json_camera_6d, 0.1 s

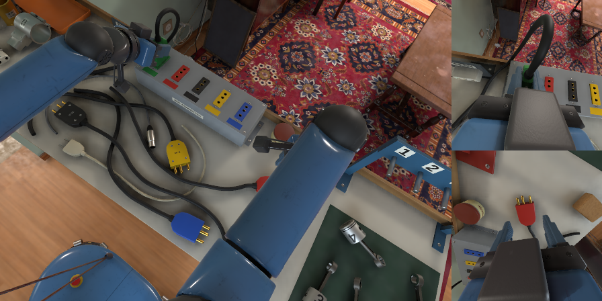R 130 62 565, -13 40 91, -1 91 -41, 65. L -166 -263 646, 34 -34 88, 84 54 -11, 22. Camera 1485, 13 -41 -90
{"right": {"position": [0.130, 0.062, 0.565], "rotation": [0.991, 0.065, 0.116, -0.013, 0.913, -0.408], "gripper": 0.065}, "left": {"position": [-0.166, -0.263, 0.646], "rotation": [0.433, -0.774, -0.462, 0.837, 0.535, -0.113], "gripper": 0.022}}

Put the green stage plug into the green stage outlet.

{"right": {"position": [0.132, 0.060, 0.568], "rotation": [0.991, 0.067, 0.119, -0.012, 0.911, -0.411], "gripper": 0.065}, "left": {"position": [-0.169, -0.253, 0.672], "rotation": [0.438, -0.789, -0.431, 0.838, 0.531, -0.121], "gripper": 0.008}}
